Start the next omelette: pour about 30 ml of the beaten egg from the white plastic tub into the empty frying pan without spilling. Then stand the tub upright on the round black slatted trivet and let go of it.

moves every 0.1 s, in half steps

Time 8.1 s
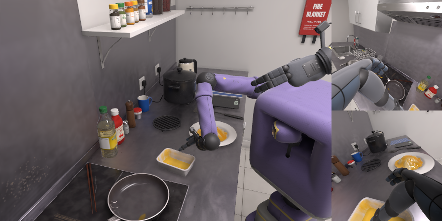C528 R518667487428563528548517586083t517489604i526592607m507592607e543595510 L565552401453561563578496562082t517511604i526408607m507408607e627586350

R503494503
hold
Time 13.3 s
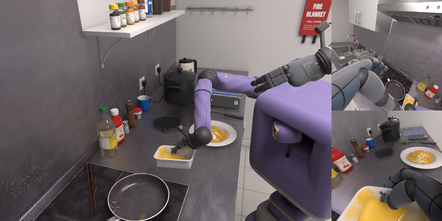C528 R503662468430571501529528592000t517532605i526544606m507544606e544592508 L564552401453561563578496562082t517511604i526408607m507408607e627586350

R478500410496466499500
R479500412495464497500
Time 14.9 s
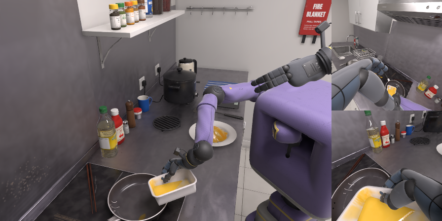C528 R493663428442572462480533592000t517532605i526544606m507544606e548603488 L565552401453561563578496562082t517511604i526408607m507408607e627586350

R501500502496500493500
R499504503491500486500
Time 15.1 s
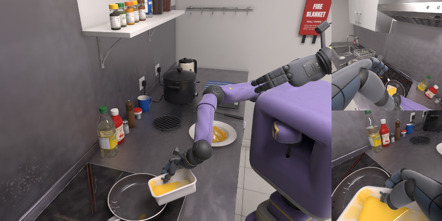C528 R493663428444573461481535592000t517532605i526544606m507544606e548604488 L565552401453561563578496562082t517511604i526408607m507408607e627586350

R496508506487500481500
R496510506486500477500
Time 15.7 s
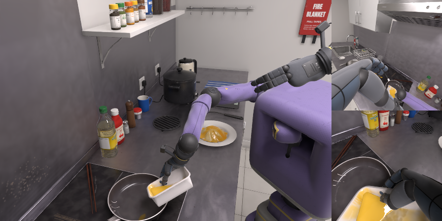C528 R491667429462578450491550586000t517532605i526544606m507544606e546607493 L565552401453561563578496562082t517511604i526408607m507408607e627586350

R498502507489500479500
R499502504489500480500
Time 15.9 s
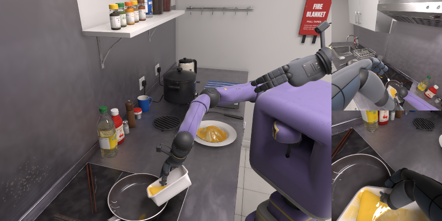C528 R491668429469579446496555583000t517532605i526544606m507544606e545609494 L565552401453561563578496562082t517511604i526408607m507408607e627586350

R499500504488500483500
R499500504488500483500
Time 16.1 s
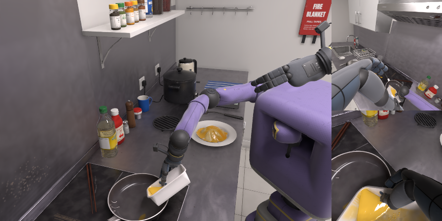C528 R491668429474578443500559581000t517532605i526544606m507544606e545610495 L565552401453561563578496562082t517511604i526408607m507408607e627586350

R499498504491500484500
R499496504491500486500
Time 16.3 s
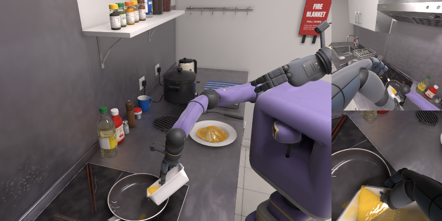C528 R490668429478578441503561579000t517532605i526544606m507544606e545611495 L565552401453561563578496562082t517511604i526408607m507408607e627586350

R499494504491500486500
R499494504494500487500
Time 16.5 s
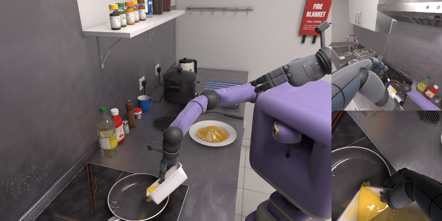C528 R490668430483576438507564577000t517532605i526544606m507544606e545612495 L565552401453561563578496562082t517511604i526408607m507408607e627586350

R501494502495500491500
R501494502496500493500
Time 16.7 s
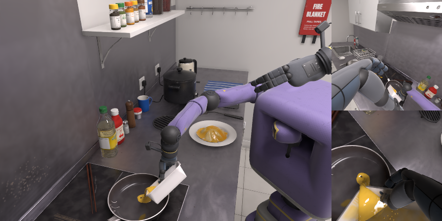C528 R490668429485576437509565576000t517532605i526544606m507544606e545612494 L565552401453561563578496562082t517511604i526408607m507408607e627586350

R503494503
hold
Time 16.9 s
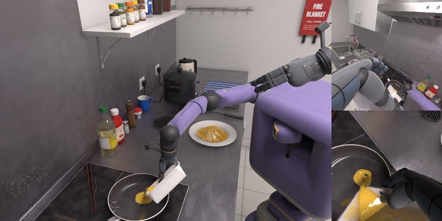C528 R490667430486576436510565575000t517532605i526544606m507544606e545612494 L565552401453561563578496562082t517511604i526408607m507408607e627586350

hold
hold
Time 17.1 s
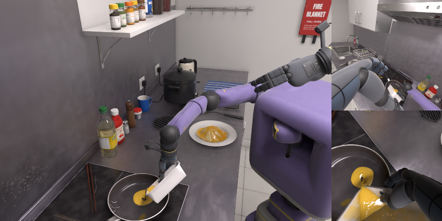C528 R490667430486576436509565575000t517532605i526544606m507544606e545612494 L565552401453561563578496562082t517511604i526408607m507408607e627586350

R503496501
hold
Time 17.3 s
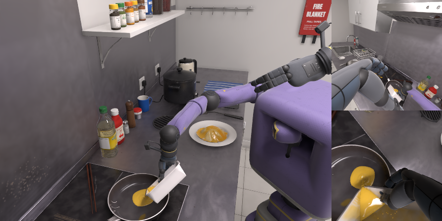C528 R490667430486576436509565575000t517532605i526544606m507544606e545612494 L565552401453561563578496562082t517511604i526408607m507408607e627586350

hold
hold
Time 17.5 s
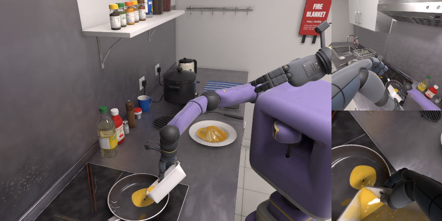C528 R490667430486576436509565575000t517532605i526544606m507544606e545612494 L565552401453561563578496562082t517511604i526408607m507408607e627586350

hold
Rt506533481i500476483m500486492
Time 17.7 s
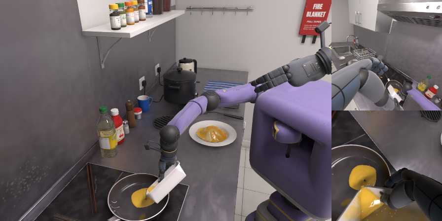C528 R490667430486576436509565575000t517532605i526544606m507544606e545612494 L565552401453561563578496562082t517511604i526408607m507408607e627586350

hold
hold
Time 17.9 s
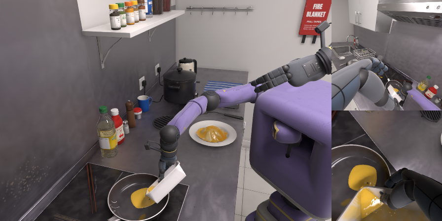C528 R490667430486576436509565575000t517532605i526544606m507544606e545612494 L565552401453561563578496562082t517511604i526408607m507408607e627586350

hold
hold
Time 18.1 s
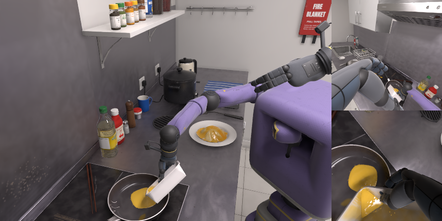C528 R490667429486576436509565575000t517532605i526544606m507544606e545612494 L565552401453561563578496562082t517511604i526408607m507408607e627586350

hold
hold
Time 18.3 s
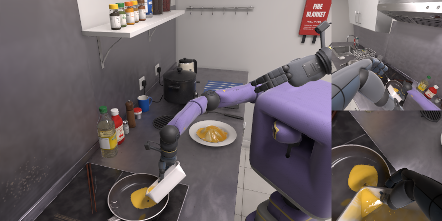C528 R490667429486576436509565575000t517532605i526544606m507544606e545612494 L565552401453561563578496562082t517511604i526408607m507408607e627586350

hold
hold
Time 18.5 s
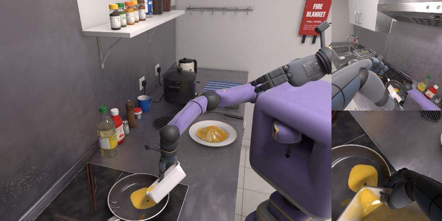C528 R490667430486576436509565575000t517532605i526544606m507544606e545612494 L565552401453561563578496562082t517511604i526408607m507408607e627586350

hold
hold
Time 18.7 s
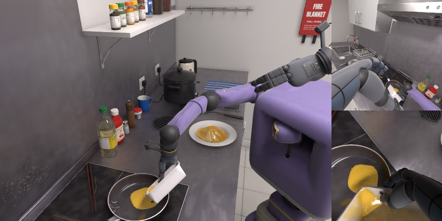C528 R490667430486576436509565575000t517532605i526544606m507544606e545612494 L565552401453561563578496562082t517511604i526408607m507408607e627586350

hold
hold
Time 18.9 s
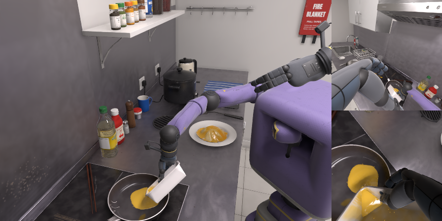C528 R490667430486576436509565575000t517532605i526544606m507544606e545612494 L565552401453561563578496562082t517511604i526408607m507408607e627586350

hold
hold
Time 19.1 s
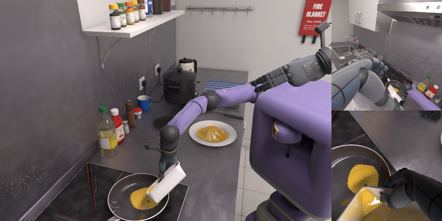C528 R490667430486576436509565575000t517532605i526544606m507544606e545612494 L565552401453561563578496562082t517511604i526408607m507408607e627586350

hold
hold
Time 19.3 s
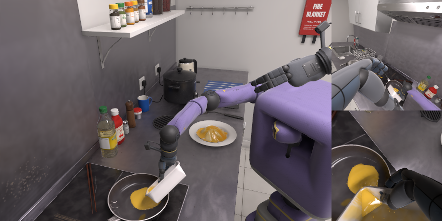C528 R490667430486576436509565575000t517532605i526544606m507544606e545612494 L565552401453561563578496562082t517511604i526408607m507408607e627586350

hold
hold
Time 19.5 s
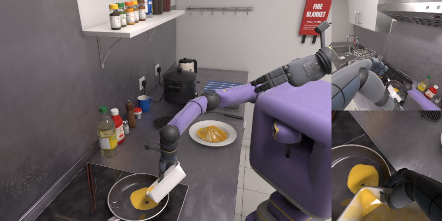C528 R490667430486576436509565575000t517532605i526544606m507544606e545612494 L565552401453561563578496562082t517511604i526408607m507408607e627586350

R504500501505500509500
R508504499510500518500
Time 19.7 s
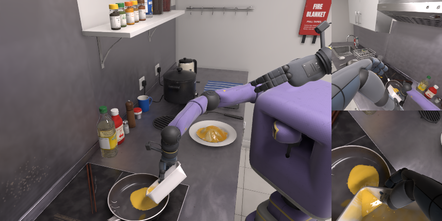C528 R490668429483577438507564577000t517532605i526544606m507544606e545612494 L565552401453561563578496562082t517511604i526408607m507408607e627586350

R510500499513500525500
R510496499516500528500
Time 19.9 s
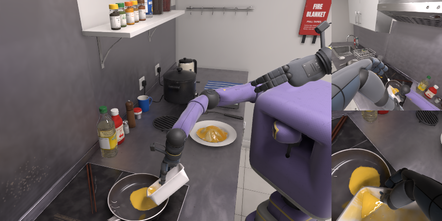C528 R490668429478578441502561579000t517532605i526544606m507544606e545611495 L565552401453561563578496562082t517511604i526408607m507408607e627586350

R508492499518500530500
R508490497518500530500
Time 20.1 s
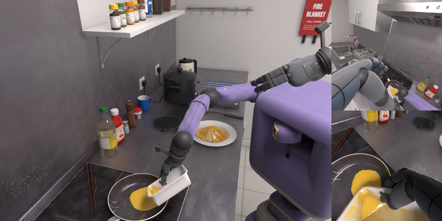C528 R491668429469578446496555583000t517532605i526544606m507544606e545609494 L565552401453561563578496562082t517511604i526408607m507408607e627586350

R508486497516500530500
R506482500516500530500
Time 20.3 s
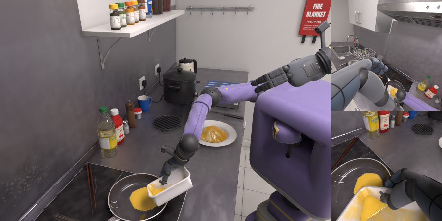C528 R491667429460578451490549587000t517532605i526544606m507544606e546607493 L565552401453561563578496562082t517511604i526408607m507408607e627586350

R506480500518500528500
R504482501515500527500
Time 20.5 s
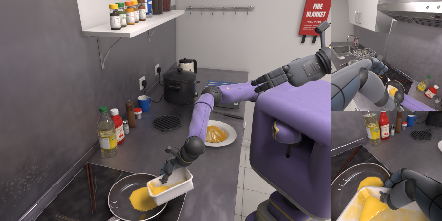C528 R491664429450575457484540590000t517532605i526544606m507544606e546605491 L565552401453561563578496562082t517511604i526408607m507408607e627586350

R503484501512500523500
R503488501510500518500
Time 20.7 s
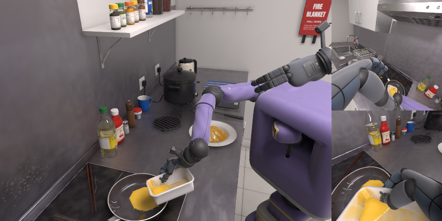C528 R491663429444573460481535592000t517532605i526544606m507544606e547604490 L565552401453561563578496562082t517511604i526408607m507408607e627586350

hold
R503496501503500503500
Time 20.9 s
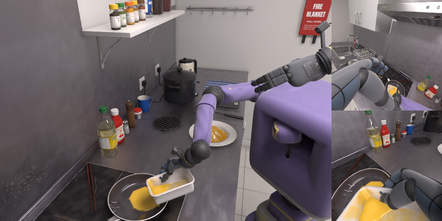C528 R491663429442572462480533592000t517532605i526544606m507544606e548604488 L565552401453561563578496562082t517511604i526408607m507408607e627586350

hold
hold
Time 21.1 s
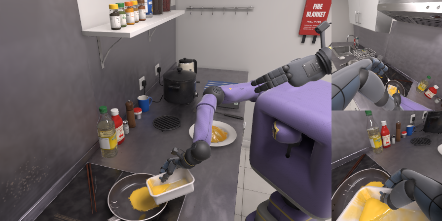C528 R491663429442572462480532593000t517532605i526544606m507544606e548604488 L565552401453561563578496562082t517511604i526408607m507408607e627586350

hold
hold
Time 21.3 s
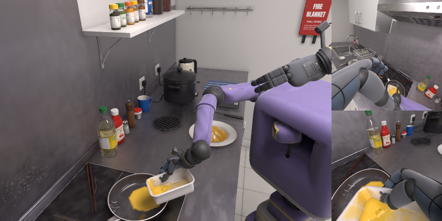C528 R491663429442572462480532593000t517532605i526544606m507544606e548604488 L565552401453561563578496562082t517511604i526408607m507408607e627586350

hold
hold
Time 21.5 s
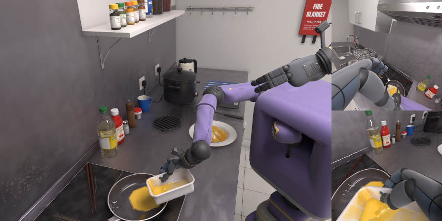C528 R491663429442572462480532593000t517532605i526544606m507544606e548604488 L565552401453561563578496562082t517511604i526408607m507408607e627586350

hold
hold
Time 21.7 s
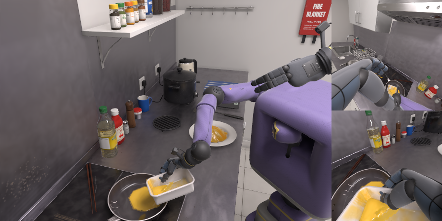C528 R491663429442572462480532593000t517532605i526544606m507544606e548604488 L565552401453561563578496562082t517511604i526408607m507408607e627586350

hold
hold
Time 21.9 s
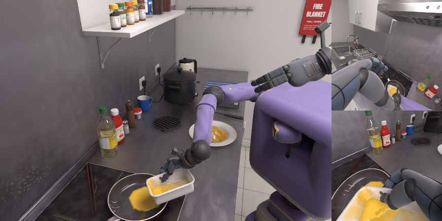C528 R491663429442572462480532593000t517532605i526544606m507544606e548604488 L565552401453561563578496562082t517511604i526408607m507408607e627586350

hold
hold
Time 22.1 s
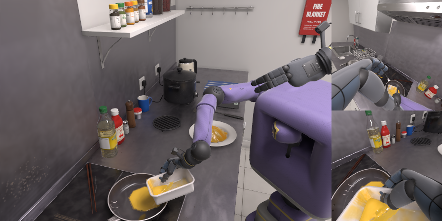C528 R491663429442572462480532593000t517532605i526544606m507544606e548604488 L565552401453561563578496562082t517511604i526408607m507408607e627586350

hold
hold
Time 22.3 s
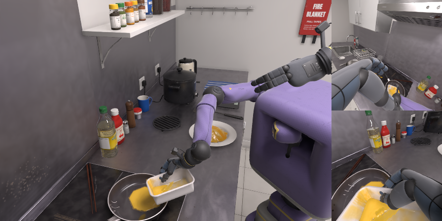C528 R491663429442572462480532593000t517532605i526544606m507544606e548604488 L565552401453561563578496562082t517511604i526408607m507408607e627586350

hold
hold
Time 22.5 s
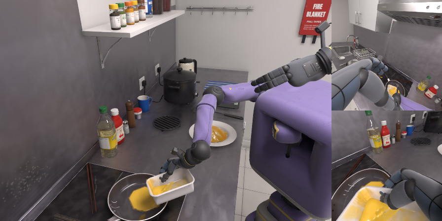C528 R491663429442572462480532593000t517532605i526544606m507544606e548604488 L565552401453561563578496562082t517511604i526408607m507408607e627586350

hold
hold
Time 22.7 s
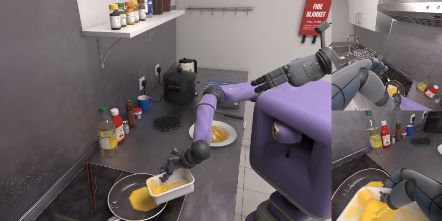C528 R491663429442572462480532593000t517532605i526544606m507544606e548604488 L565552401453561563578496562082t517511604i526408607m507408607e627586350

hold
hold
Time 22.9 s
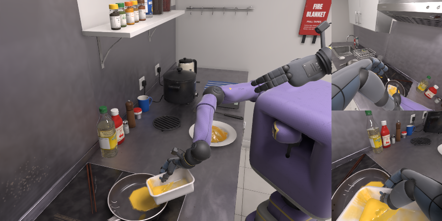C528 R491663429442572462480532593000t517532605i526544606m507544606e548604488 L565552401453561563578496562082t517511604i526408607m507408607e627586350

hold
hold
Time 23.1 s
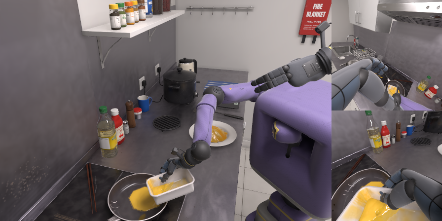C528 R491663429442572462480532593000t517532605i526544606m507544606e548604488 L565552401453561563578496562082t517511604i526408607m507408607e627586350

hold
hold
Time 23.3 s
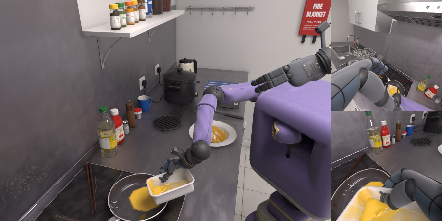C528 R491663429442572462480532593000t517532605i526544606m507544606e548604488 L565552401453561563578496562082t517511604i526408607m507408607e627586350

hold
hold
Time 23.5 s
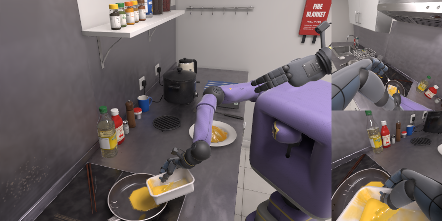C528 R491663429442572462480532593000t517532605i526544606m507544606e548604488 L565552401453561563578496562082t517511604i526408607m507408607e627586350

hold
hold
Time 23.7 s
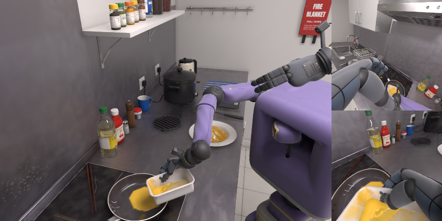C528 R491663429442572462480532593000t517532605i526544606m507544606e548604488 L565552401453561563578496562082t517511604i526408607m507408607e627586350

hold
hold
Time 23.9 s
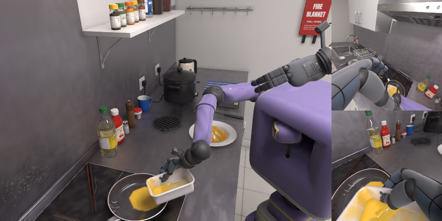C528 R491663429442572462480532593000t517532605i526544606m507544606e548604488 L565552401453561563578496562082t517511604i526408607m507408607e627586350

hold
hold
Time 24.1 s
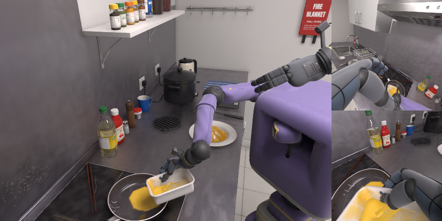C528 R491663429442572462480532593000t517532605i526544606m507544606e548604488 L565552401453561563578496562082t517511604i526408607m507408607e627586350

hold
hold
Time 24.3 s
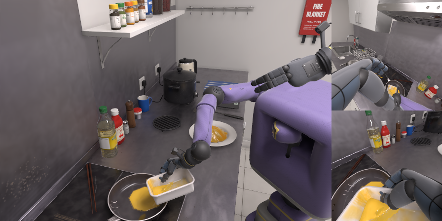C528 R491663429442572462480532593000t517532605i526544606m507544606e548604488 L565552401453561563578496562082t517511604i526408607m507408607e627586350

hold
hold
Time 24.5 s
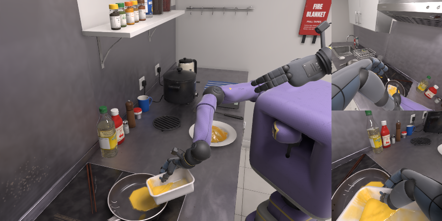C528 R491663429442572462480532593000t517532605i526544606m507544606e548604488 L565552401453561563578496562082t517511604i526408607m507408607e627586350

hold
hold
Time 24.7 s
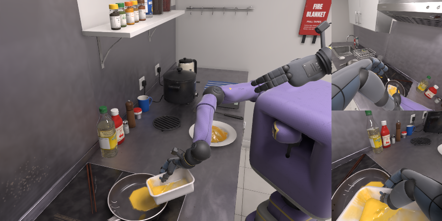C528 R491663429442572462480532593000t517532605i526544606m507544606e548604488 L565552401453561563578496562082t517511604i526408607m507408607e627586350

hold
hold
